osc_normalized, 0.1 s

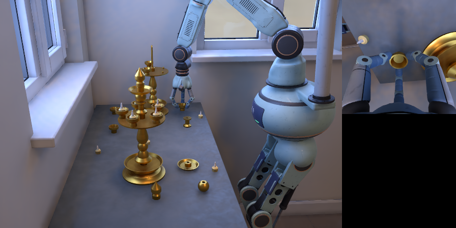R 392 -177 50, -1 -2 -100, 79 -62 1, 36, tips 0 -26 146, 22 13 147, -23 13 146. Base. Camera 525 1345 648, -5 -92 -39, -100 5 -1

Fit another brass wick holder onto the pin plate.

[0.019, 0.024, 0.134, 0.004, -0.004, 0.008, 0.69, 0.000, 0.000, 0.000, 0.000, 0.000, 0.000, 0.000, 0.000, 0.000, 0.000, 0.000, 0.000]
